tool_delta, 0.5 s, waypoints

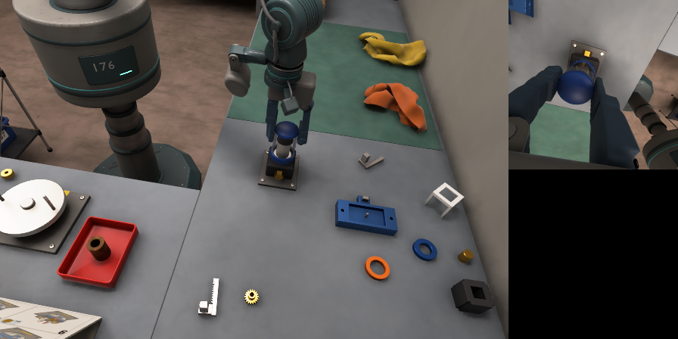R 73 472 497, 0 100 -1, -99 0 17, 50. Camera 1390, 5 77 64, 100 -6 0

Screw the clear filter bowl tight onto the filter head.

R477483501499500637492
